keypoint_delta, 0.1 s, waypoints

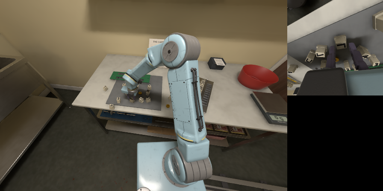R -73 589 455, -1 100 0, -95 -1 30, 33. Base. Camera 1450, 0 78 63, 100 0 0

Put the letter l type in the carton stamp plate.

R500518500500500500500500500 B500500500
